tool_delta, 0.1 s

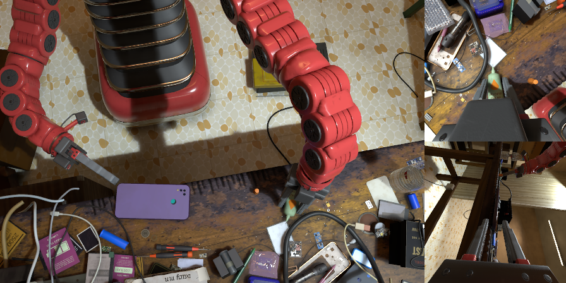R -235 882 132, 84 2 -55, 3 -100 1, 32. L 178 873 69, -12 94 -33, -93 0 36, 33. Camera 888, 0 97 24, 100 0 0

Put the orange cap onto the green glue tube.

R533512517508510483500 L500500499500500500497
